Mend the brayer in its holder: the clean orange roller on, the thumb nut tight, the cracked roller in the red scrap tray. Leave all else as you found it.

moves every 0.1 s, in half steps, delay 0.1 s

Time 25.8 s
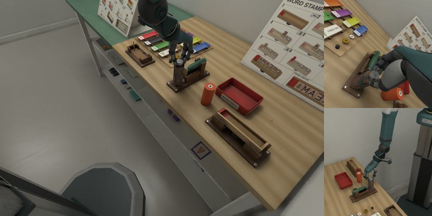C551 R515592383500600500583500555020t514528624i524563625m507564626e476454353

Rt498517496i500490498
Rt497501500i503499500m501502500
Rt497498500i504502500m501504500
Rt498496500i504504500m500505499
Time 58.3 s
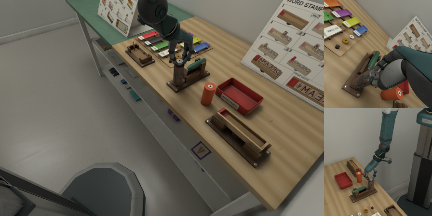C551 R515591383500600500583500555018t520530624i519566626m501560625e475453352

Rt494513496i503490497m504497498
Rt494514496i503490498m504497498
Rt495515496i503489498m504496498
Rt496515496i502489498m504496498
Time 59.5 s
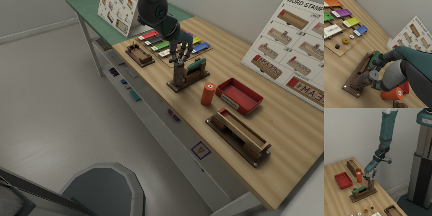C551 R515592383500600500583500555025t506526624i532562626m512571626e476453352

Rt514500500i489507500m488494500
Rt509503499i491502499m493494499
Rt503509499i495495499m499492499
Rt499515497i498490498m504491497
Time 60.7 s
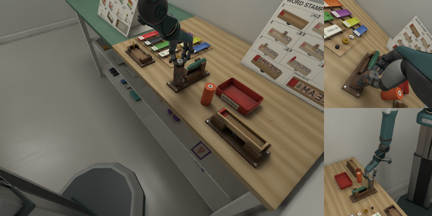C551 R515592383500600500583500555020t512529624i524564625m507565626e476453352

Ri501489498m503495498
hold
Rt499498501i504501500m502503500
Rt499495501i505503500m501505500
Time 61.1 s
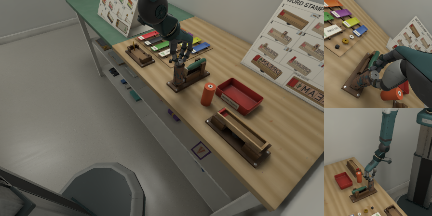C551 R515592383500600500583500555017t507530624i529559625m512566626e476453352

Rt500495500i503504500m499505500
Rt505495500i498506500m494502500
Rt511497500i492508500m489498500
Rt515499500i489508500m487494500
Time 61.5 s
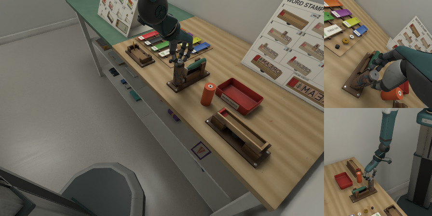C551 R515592383500600500583500555026t507526624i532563625m511571626e476453352

Rt511502500i490504500m491493500
Rt505507499i494498499m497493499
Rt500513498i497492499m503491498
Rt498517496i499489498m504490497
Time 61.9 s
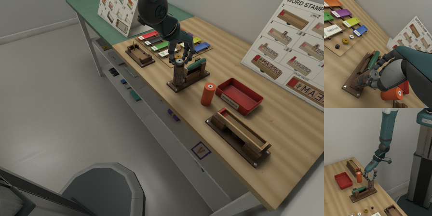C551 R515592383500600500583500555025t521526624i520570625m498564626e476453352

Rt494512497i500490498m504494498
Rt494512497m503496499
Ri502490498m503497498
Rt494513496i503490498m503497498
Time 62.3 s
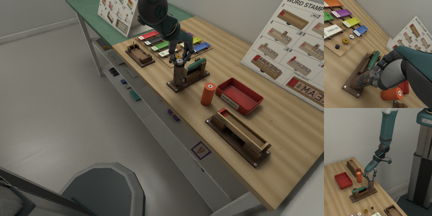C551 R515592383500600500583500555019t519530624i519566625m502561625e475453352

Rt494514496i503489498m504497498
Rt495515496i503489498m505496498
Rt496515496i502489498m505495498
Rt497516496i501489498m504495498
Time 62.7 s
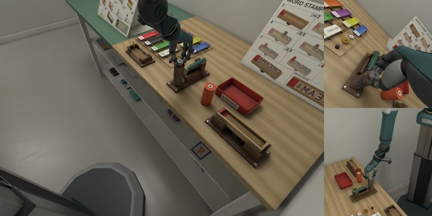C551 R515592383500600500583500555020t513529624i525563626m507565626e476453352

Ri499489498
Rt497500500i502499500m502502500
Rt498496500i504502499m501505499
Rt499496500i504503499
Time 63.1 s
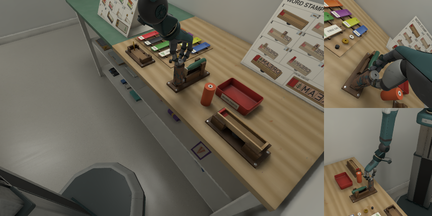C551 R515592383500600500583500555019t507529624i529559626m512567626e476453352

Rt503496500i501505500m496503500
Rt509497500i495507500m491499500
Rt513498500i490508500m488496500
Rt513500500i489506500m489494500
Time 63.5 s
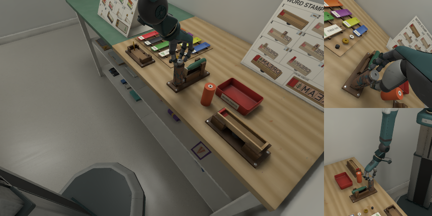C551 R515592383500600500583500555028t510525624i531565625m509571625e476453352

Rt507504500i492501500m495493500
Rt502511498i496494499m500492499
Rt498516497i498489499m504490498
Rt494514497i499489498m504493498
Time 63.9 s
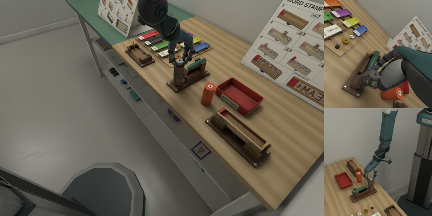C551 R515592383500600500583500555023t521528624i519568625m499563625e476453352

Ri500490498
Ri502490497m503496498
Rt495513496i503490498m503496498
Rt495514496i503490498m504496498
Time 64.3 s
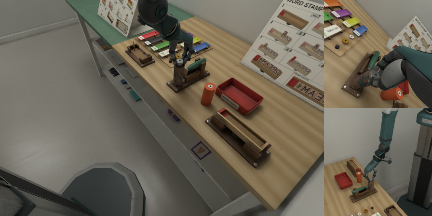C551 R515592383500600500583500555019t518529625i519565625m502562625e476453352

Rt495515496i503490498m505496498
Rt496515496i502489498m505495498
Rt497516496i501489498m504495497
Ri500490497
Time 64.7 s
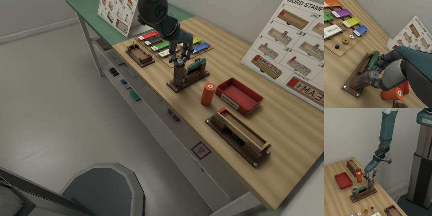C551 R515592383500600500583500555019t511529624i526562626m509565626e476453352

Rt498500500i503499500m502501500
Rt498497500i504501500m502503500
Rt498495500i505503500m501505500
Rt501496500i502504500m498504500
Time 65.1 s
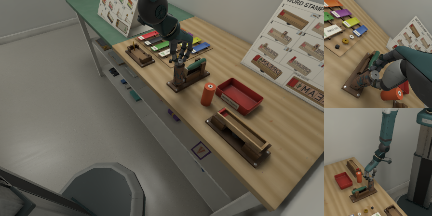C551 R515592383500600500583500555020t507529624i530560626m512568626e476453352

Rt506496500i497507500m493501500
Rt512498500i491508500m489497500
Rt514500500i489507500m488494500
Rt510503500i491503500m492493500
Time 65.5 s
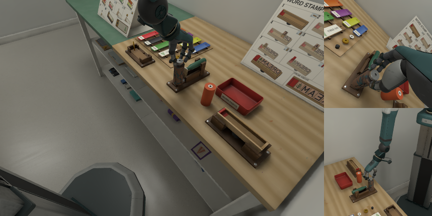C551 R515592383500600500583500555029t512524624i528567625m506570626e476453352

Rt504508499i495497499m498492499
Rt499514498i497491499m503491498
Rt498516496i499488498m504491497
Rt495512497m503495498
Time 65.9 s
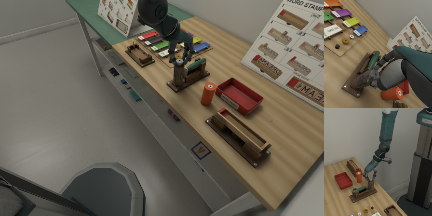C551 R515592383500600500583500555020t521529624i519567625m500561625e476453352

Rt494512497i501490498m503496498
Ri502490498m503496498
Rt494513496i503490498m504497498
Rt494514496i503489498m505496498
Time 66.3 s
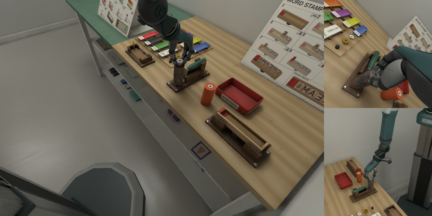C551 R515592383500600500583500555019t518529625i520565626m503562625e475453352

Rt495515496i503489498m505496498
Rt496516496i502488497m505495497
Rt497516496i501489497
Rt499517496i499489497m501494497
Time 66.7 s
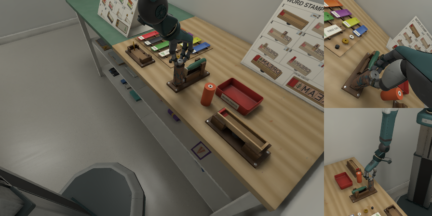C551 R515592383500600500583500555019t510529624i527561626m511566626e476453352

Rt498499500i503500500m501502500
Rt498496500i504503500m501505500
Rt500495500m500505500
Rt504495500i499506500m495502500
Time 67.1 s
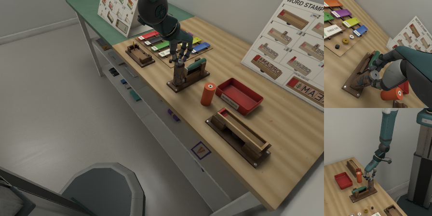C551 R515592383500600500583500555021t507528624i531560625m513569626e476453352

Rt510497500i493507500m490498500
Rt514499500i489508500m487494500
Rt512502500i490505500m490493500
Rt506506499i493499500m496493499
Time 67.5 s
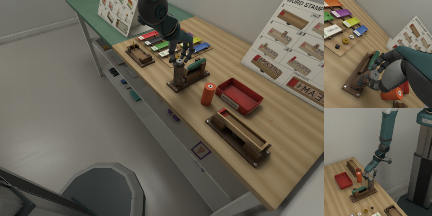C551 R515592383500600500583500555029t515524624i526568625m503569626e476453352

Rt501512498i497493499m502492498
Rt498516496i498489498m504491497
Rt494513497i500490498m504494498
Ri501490498m503496499
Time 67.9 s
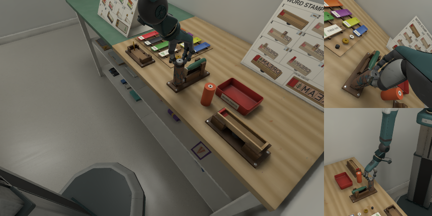C551 R515592383500600500583500555019t521530624i519567625m501561625e476453352

Rt494512497m503496499
Rt495513496i502490498m503496498
Rt495514496i503490498m504496498
Rt495515496i503489497m505496497
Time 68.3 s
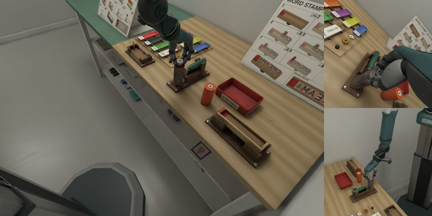C551 R515592383500600500583500555020t517529624i520565625m504563626e476453352

Rt495515496i503489497m505496497
Rt497516496i502489497m504495497
Rt499516496i500490498m502494498
Rt498500500i503499500m502501500
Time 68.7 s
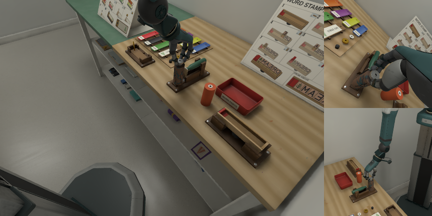C551 R515592383500600500583500555018t509530624i527561625m511566625e476453352

Rt498496500i504502500m501504500
Rt499495500i505503500m500505500
Rt502495500i501505500m497503500
Rt508496500i496507500m492500500
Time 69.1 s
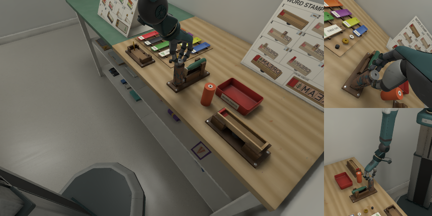C551 R515592383500600500583500555023t506527624i532561625m513570625e476453352

Rt513498500i490508500m488496500
Rt514500500i488507500m489494500
Rt509504500i491502500m493493500
Rt503510499i495495500m499492499
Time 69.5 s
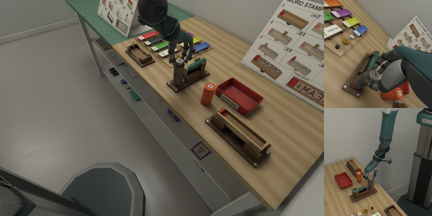C551 R515592383500600500583500555030t518524624i524570625m501568626e476453352

Rt498516498i498489499m503491498
Rt497516496i499489498m504491497
Rt494512497i500490498m504495498
Ri502490498
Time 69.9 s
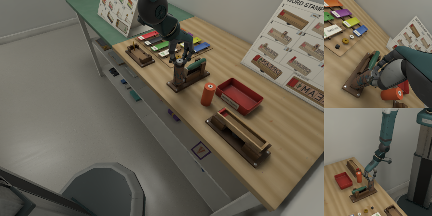C551 R515592383500600500583500555019t521530624i518567625m501561625e475453352

Rt494512496m504496498
Rt494513496i503489498m504497498
Rt493514496i503489498m505497498
Rt494515496i503488498m505496498
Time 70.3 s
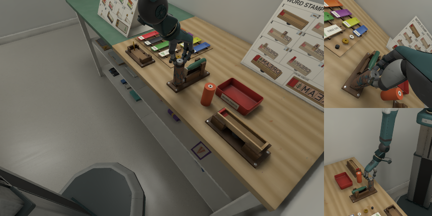C551 R515592383500600500583500555020t517529624i521565626m505563626e476453352

Rt495516496i502488497m504495498
Rt498517496i501489497
hold
Rt499498500i504501500m502503499
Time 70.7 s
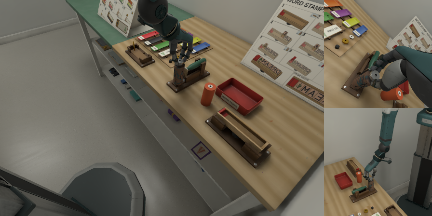C551 R515592383500600500583500555018t507530624i527560625m511566626e476453352

Rt499495500i505504500m501505499
Rt501494500i503505500m499504499
Rt506495500i498507500m494502500
Rt512497500i492508500m490498500
